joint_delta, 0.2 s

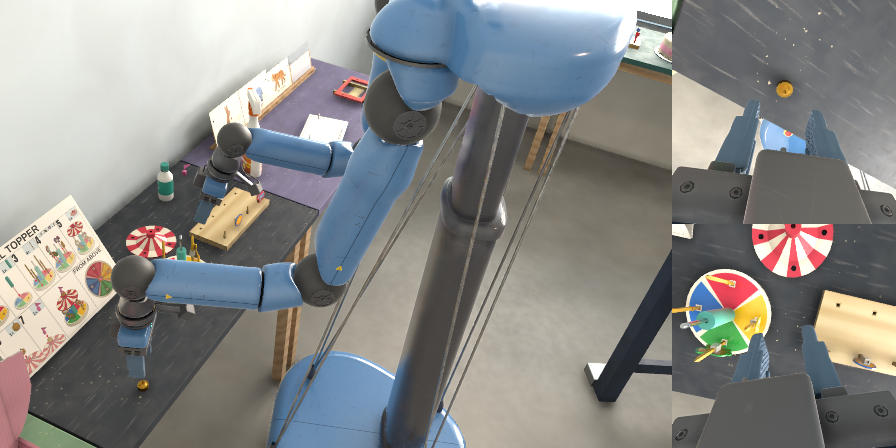R joints -17 -5 110 -6 -88 12, 460 -122 138, 32 -1 -95, 8 -100 3, 34. L joints 12 8 89 2 -96 -6, 482 291 92, 2 -3 -100, 9 -100 3, 46. Torso joints 721. Base. Camera 162 1113 1141, -1 -78 -62, -99 -8 12

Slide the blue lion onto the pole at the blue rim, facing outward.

R547481517545499368500 B500500500
